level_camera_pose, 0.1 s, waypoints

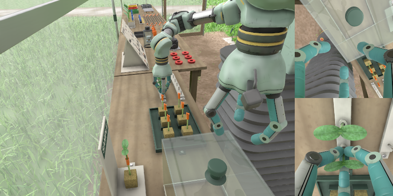R 42 495 836, 0 100 0, 90 0 -44, 0, tips 0 -9 147, 8 4 147, -6 4 147. L 153 250 275, 0 100 0, -100 0 -9, 54, tips 0 35 147, 30 -18 147, -31 -17 147. Base. Camera 539, -4 54 84, 100 7 0
R511624459500600500590500456000t500500500i500500500m500500500 L538562319500600500400500491054t500500500i500500500m500500500 B500500500

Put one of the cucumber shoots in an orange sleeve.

R511621459500600500590500456000t500503498i497498498m504497498 L538562319500600500400500492054m499499499
